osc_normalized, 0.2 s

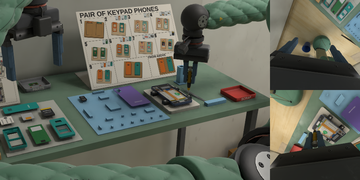R 521 -261 104, 1 -2 -100, 91 41 0, 15. L 550 328 302, 0 0 -100, 0 -100 0, 110. Camera -111 798 604, 58 -71 -41, -77 -64 3

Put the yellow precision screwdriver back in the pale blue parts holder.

[0.000, 0.002, 0.021, -0.001, 0.000, -0.003, 1.00, 0.000, 0.000, 0.000, 0.000, 0.000, 0.000, -1.00]
